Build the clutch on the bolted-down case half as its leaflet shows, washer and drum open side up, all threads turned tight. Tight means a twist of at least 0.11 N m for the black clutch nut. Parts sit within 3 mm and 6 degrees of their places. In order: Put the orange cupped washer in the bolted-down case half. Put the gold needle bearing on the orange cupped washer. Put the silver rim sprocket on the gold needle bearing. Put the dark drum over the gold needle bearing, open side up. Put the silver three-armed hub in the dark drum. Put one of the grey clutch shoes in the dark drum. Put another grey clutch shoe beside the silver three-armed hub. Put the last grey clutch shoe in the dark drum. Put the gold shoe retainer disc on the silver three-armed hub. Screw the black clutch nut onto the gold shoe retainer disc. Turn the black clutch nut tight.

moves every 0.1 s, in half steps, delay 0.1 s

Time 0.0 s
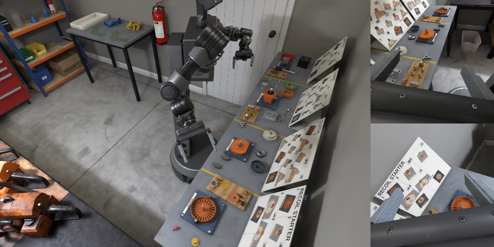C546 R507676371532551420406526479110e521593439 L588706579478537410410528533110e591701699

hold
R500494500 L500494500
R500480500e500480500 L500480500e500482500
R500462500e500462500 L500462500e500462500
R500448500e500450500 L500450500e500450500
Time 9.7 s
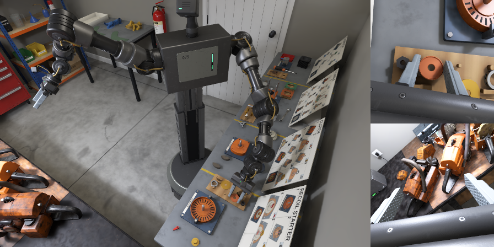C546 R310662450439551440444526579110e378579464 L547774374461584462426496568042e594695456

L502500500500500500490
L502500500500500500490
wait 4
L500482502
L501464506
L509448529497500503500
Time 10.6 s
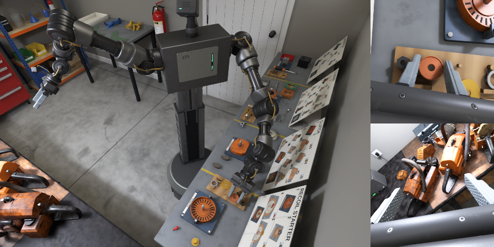C546 R310662450439551440444526579110e378579464 L547771375461584462426496567042e596694456

L519448559495500503500
L529456590493500506500e602538588
L533466607492500508500
L537474616490500509500
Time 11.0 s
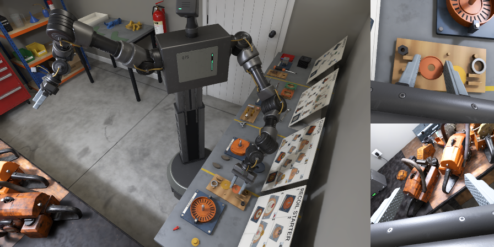C546 R310662450439551440444526579110e378580464 L552762389459581458426497567042e614700471

L536474617490500509500
L534476617490500509500
L533476615490500509500
L536476617490500509500
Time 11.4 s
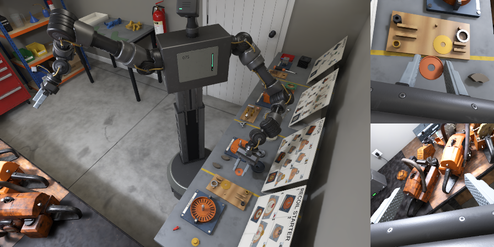C546 R310662450439551440444526579110e378580464 L559757412455576452426498567042e630703493

L536474619490500509500
L536474619490502509500
L536476617489502507500
L535476615489500507500
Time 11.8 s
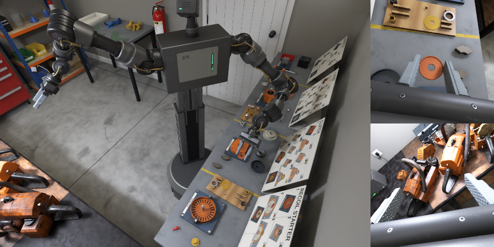C546 R310662450439551440444526579110e378580464 L566752434451570448426499567042e643698517

L535476615490500509500
L535476613490500509500
L533478605491500506500
L523494577493500506500
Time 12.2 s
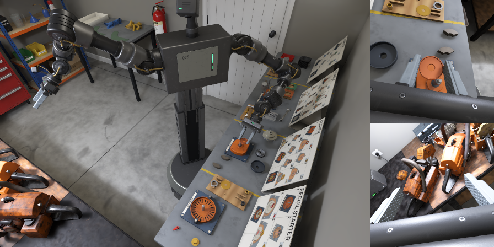C546 R310662450439551440444526579110e378580464 L572748454449565444426500567042e651686540

L513510544
L506516515
hold
hold
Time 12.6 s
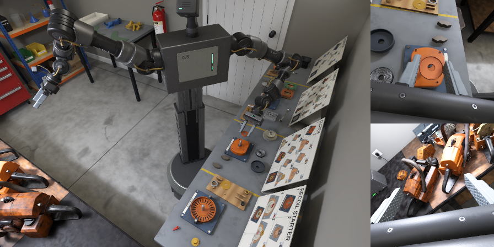C546 R310662450439551440444526579110e378580464 L574749462447562442426500567042e652683545

L500500500
hold
L493498496
L483494484
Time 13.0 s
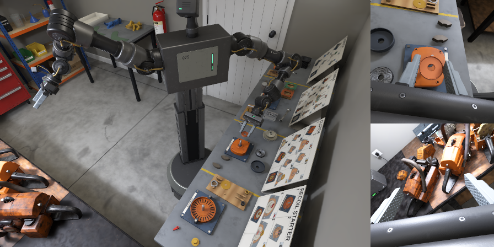C546 R310662450439551440444526579110e378580464 L574749462447562442426500567042e652684545

L472498472498500500500
L469512467
L473524474
L486530487
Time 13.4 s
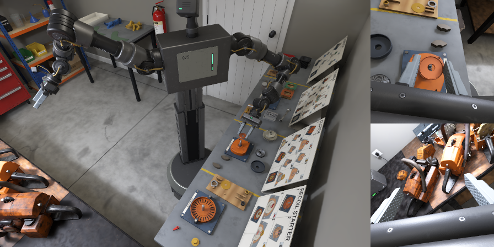C546 R310662450439551440444526579110e378580464 L569750456447562442426500567042e648691541

L495526497
L500514502
hold
hold
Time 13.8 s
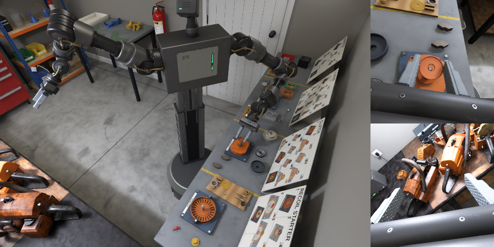C546 R310662450439551440444526579110e378580464 L568754456447562442426500567042e647693541

hold
L500504500
L502508500502502500500
L502516500
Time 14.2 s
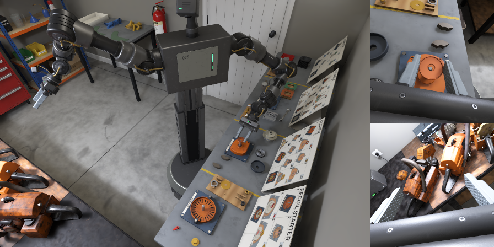C546 R310662450439551440444526579110e378580464 L568755456447562442426500567042e647694541

L500522500
L500524500
L500520500
L500512500
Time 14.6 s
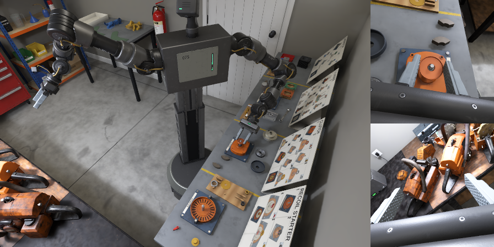C546 R310662450439551440444526579110e378580464 L568758455447562443427500568042e645696541

L500506500
hold
hold
L500508500
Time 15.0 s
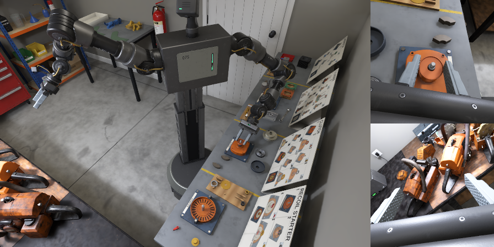C546 R310662450439551440444526579110e378580464 L568759455447562443426500568042e645696541

L500516500
L500524500
L502524500
L502520500
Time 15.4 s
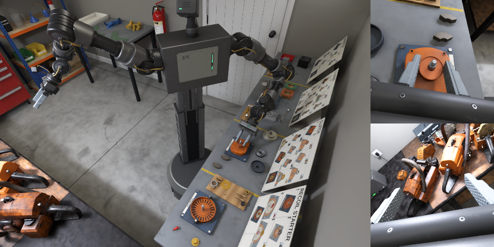C546 R310662450439551440444526579110e378580464 L568764455447562443427500568042e644698541

L500516500500500500513
hold
hold
hold
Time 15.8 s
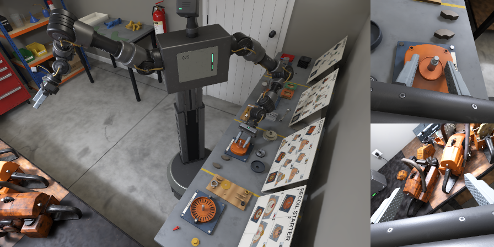C546 R310662450439551440444526579110e378580464 L568765455447562443427500568055e643699541

hold
hold
L502484500
L502464500498498500479
L502436491
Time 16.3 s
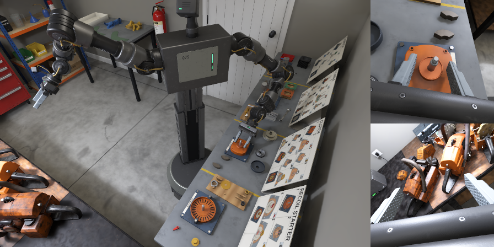C546 R310662450439551440444526579110e378580464 L568762455447562442426500568055e644697541

L501424479500496500500
L499446440500492500500
L497484406500486500500
L497508381500484500500
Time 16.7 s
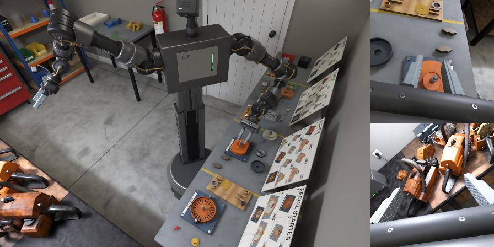C546 R310662450439551440444526579110e378580464 L568753445450562439423500563034e645697534

L498512377500484500500
L498512377500482500500
L498512379500482500500
L499512381500482498500
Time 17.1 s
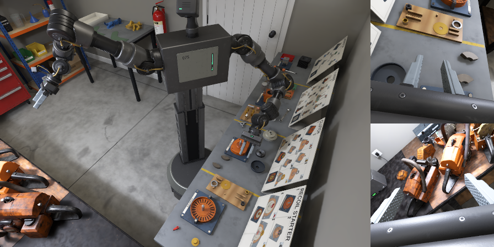C546 R310662450439551440444526579110e378580463 L568755421457562434416500554034e636706518

L498512379500482498500
L498512379502482500500
L499512381502484500500
L498514387500484500500
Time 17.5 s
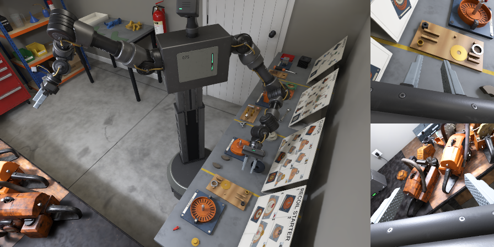C546 R310662450439551440444526579110e378580464 L567758395466563430410500543034e626710501

L498520403500486500500
L499528440
L500532477500496498500
L502526500
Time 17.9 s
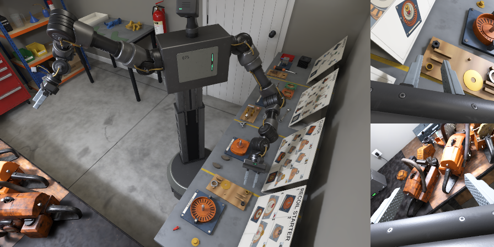C546 R310662449439551440444526579110e378580464 L567763384470563428408500539034e618712491

hold
hold
hold
hold
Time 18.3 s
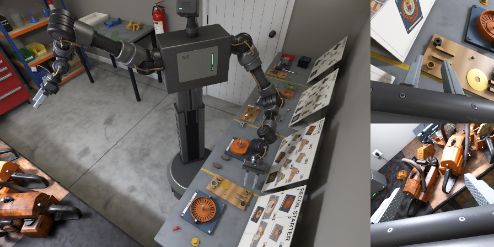C546 R310662450439551440444526579110e378580464 L567764384470562428408500538034e617712491

L496510493
L492524484
L489538480500500502500
L490542484
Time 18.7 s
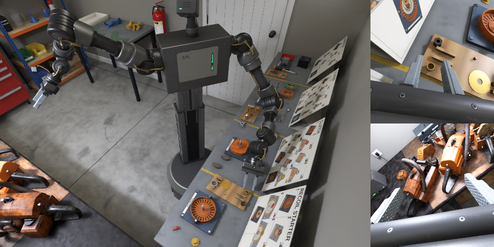C546 R310662450439551440444526579110e378580464 L566768382470562428408500539034e614713489

L494536491
L497522497
L500510500
hold
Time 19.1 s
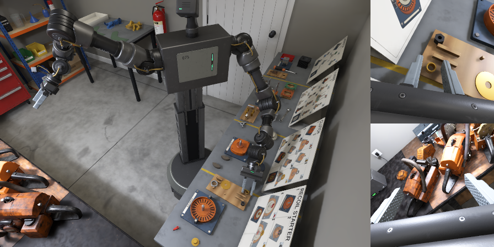C546 R310662450439551440444526579110e378580464 L565773381470562428408500538034e611714487

hold
L500500500500500500466
hold
hold
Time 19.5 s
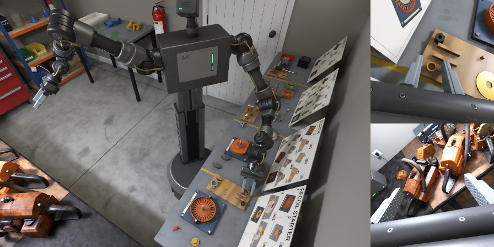C546 R310662450439551440444526579110e378580464 L565773381470562428408500538018e611714487

L500500502
hold
hold
hold
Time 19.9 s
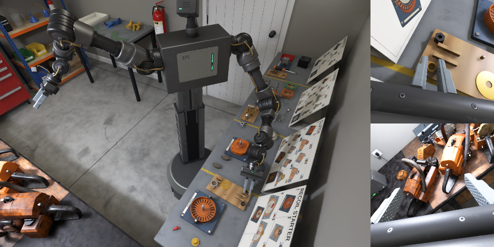C546 R310662450439551440444526579110e378580464 L565773381470562428408500538017e611714487

hold
L500482500
L500462502
L502436518500504500500
L501420539500506500500
L504410565500510500500e560480543
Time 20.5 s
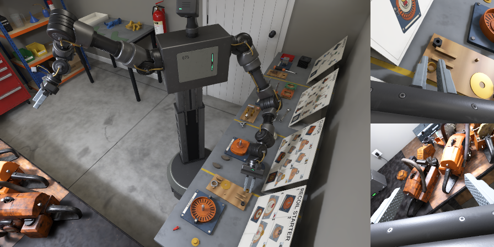C546 R310662449439551440444526579110e378580464 L565765383469562428408500540017e618712490

L504416583500512500500
L505434602500514500500
L504450613500516500500
L504468623500518502500
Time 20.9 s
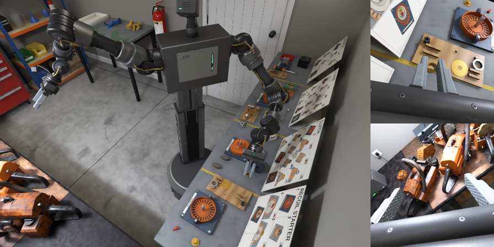C546 R310662450439551440444526579110e378580464 L566749403463563431412500548017e630707502

L504478625500518502500
L505490625500518500500
L504494621500516500500
L504498616500516502500
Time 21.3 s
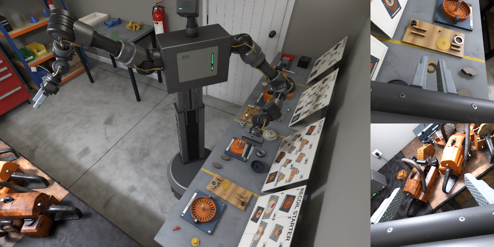C546 R310662450439551440444526579110e378580464 L567746423456563435417500556017e640702519

L505500610500516502500
L505502602500516500500
L503504594500514500500
L504514581500510500500
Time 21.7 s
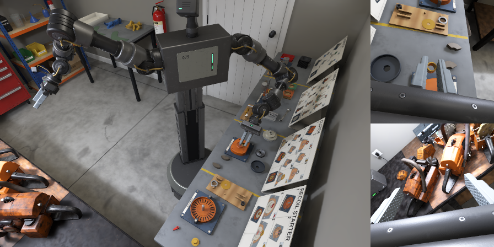C546 R310662450439551440444526579110e378579464 L568746447449562441424500565017e647694534

L502524565500508500500
L501530537
L500532515
L500522502
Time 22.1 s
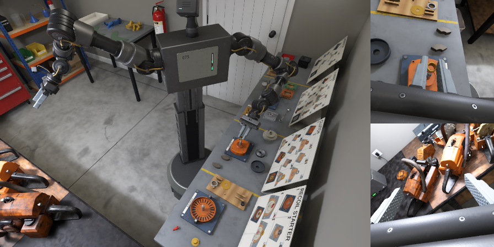C546 R310662450439551440444526579110e378579464 L568750455447562442426500568017e647693541

hold
hold
hold
L500502498500502502500
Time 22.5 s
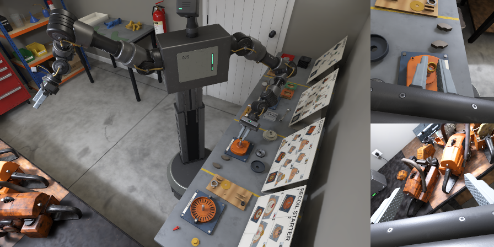C546 R310662450439551440444526579110e378579464 L568752456447562442426500568017e647693541

L500506498
L500516498
L500524500
L500526502
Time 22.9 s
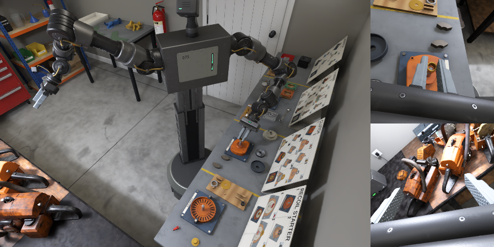C546 R310662450439551440444526579110e378579464 L568756455446562443427499568017e646695541

L500520502
L500512500
hold
hold
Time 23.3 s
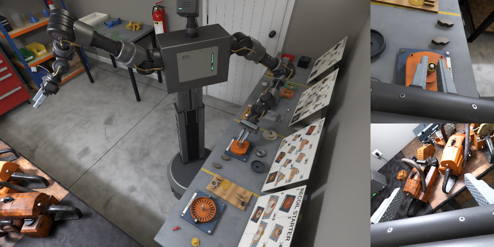C546 R310662450439551440444526579110e378579464 L568758455446562443427499568017e645696541

hold
L500508500
L500516500
L500522500
L500524500
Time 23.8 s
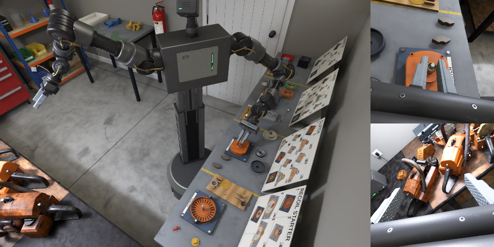C546 R310662450439551440444526579110e378579464 L568760455446562443427499568017e644697542

L500522500
L500516500500500500513
hold
hold
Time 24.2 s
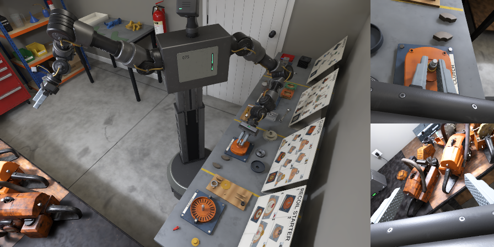C546 R310662450439551440444526579110e378579464 L568763455446562443427499568017e643699542

L500500500
hold
hold
L500484500
L500466498500500498522
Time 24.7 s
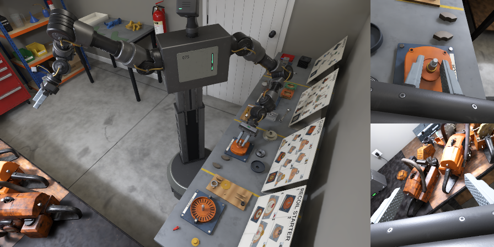C546 R310662450439551440444526579110e378580464 L568763455446562443427499568030e643698542

L493444489500498498500
L479436474
L460458448500496500500
L441490422
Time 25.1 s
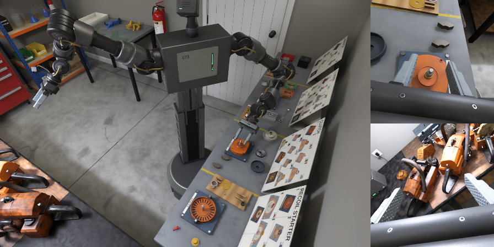C546 R310662450439551440444526579110e378579464 L566753452447562442426500568052e644698537

L430510408500496500500
L429512405501496498500
L429512406501496498500
L431512406500496500500
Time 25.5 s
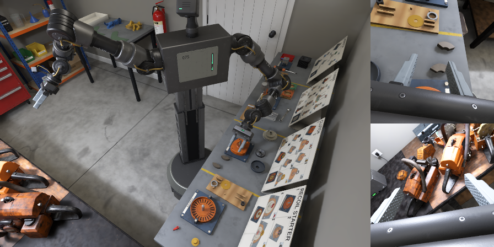C546 R310662450439551440444526579110e378579464 L552754435449563441424500565052e631711519

L430512408500496500500
L430512408500496500500
L429512406500496500500
L432514408502494500500
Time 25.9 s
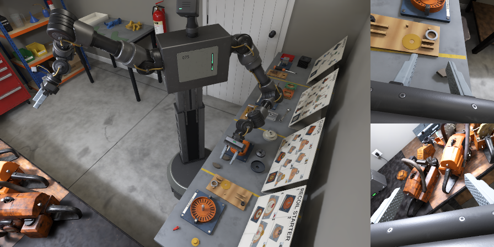C546 R310662450439551440444526579110e378579464 L539757416450563440423500564052e616718502

L435516415
L445518427500496498500
L466526455
L487530483
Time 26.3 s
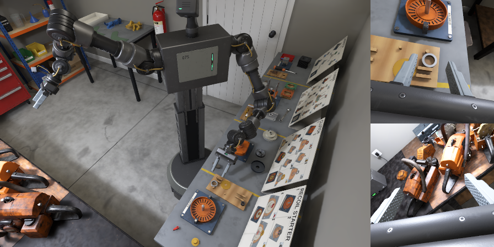C546 R310662449439551440444526579110e378579464 L526761400453563439421500561052e603719490

L502524500
hold
hold
hold
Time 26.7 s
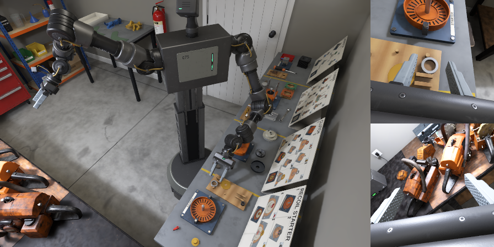C546 R310662450439551440444526579110e378579464 L526764400453563439421501561052e602720490

hold
L494512493500500502500
L488524486
L487538483
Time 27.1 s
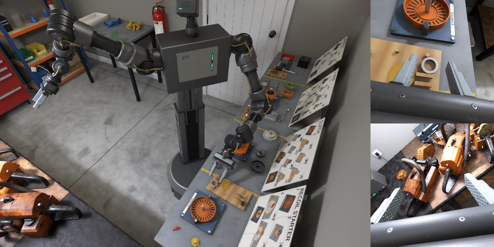C546 R310662450439551440444526579110e378580464 L525766398452563439421500561052e601720490

L488542484
L494536491
L497522497
L500510500
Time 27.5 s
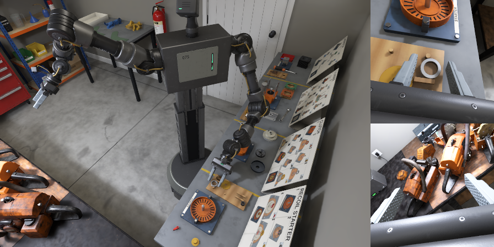C546 R310662450439551440444526579110e378579464 L523773396452563439421500561052e597721488

hold
hold
L500500502500500500460
L500500500500500500460
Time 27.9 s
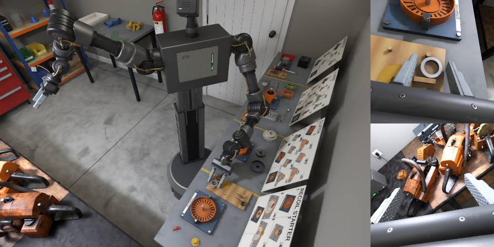C546 R310662450439551440444526579110e378579464 L523773396452563439421500561052e597721488

L500500500500500500460
L500498500500500500460
L500498500500500500490
L502498500500500500490
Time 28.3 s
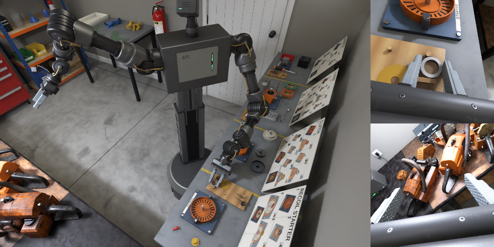C546 R310662450439551440444526579110e378579464 L523773396452563439421500561037e597721488

L502500500500500500490
hold
hold
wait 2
L500484502
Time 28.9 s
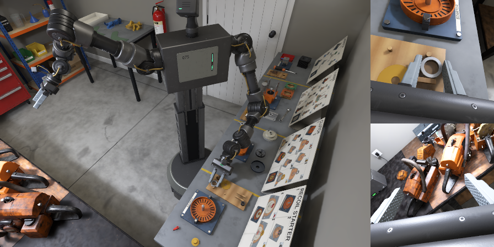C546 R310662450439551440444526579110e378579464 L523773396452563439421500561037e597721488

L501468504
L515452519e527496516
L530446538e545498530
L549452564e565496552
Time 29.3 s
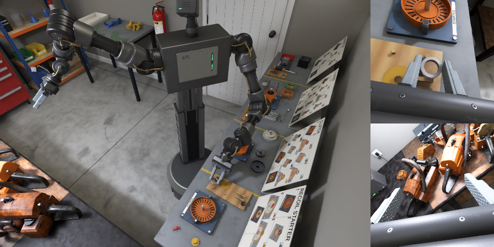C546 R310662449439551440444526579110e378579464 L527764401453563439421500561037e602720491

L561462579e576494565
L566470589
L568472590
L568470590
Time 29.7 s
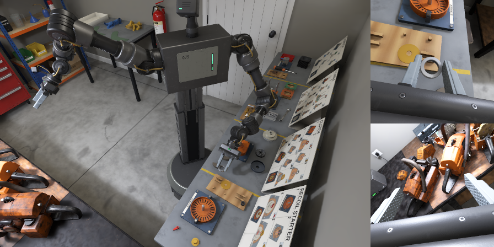C546 R310662450439551440444526579110e378580464 L540758418453563439421500561037e617718505

L568472588
L566472589
L566472589
L568470590
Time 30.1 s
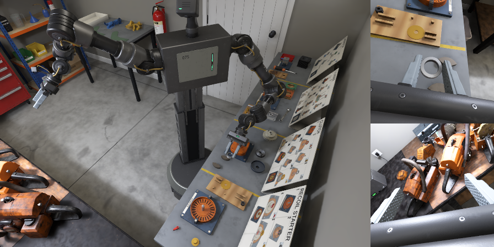C546 R310662450439551440444526579110e378580464 L551753433452563439421500561037e632711520

L568470588
L567472586
L562476581
L547496563
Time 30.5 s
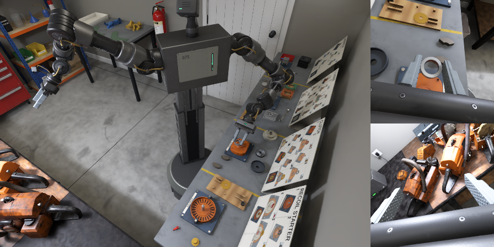C546 R310662450439551440444526579110e378580464 L566747452452563439421500561037e644697537

L530516538
L513530517
L505530505
L500520500
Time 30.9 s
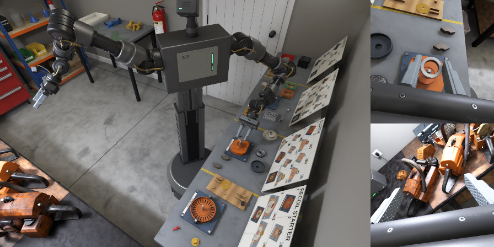C546 R310662450439551440444526579110e378580464 L568751455452563439421500561037e646695543

hold
hold
hold
L500504502
L500508502
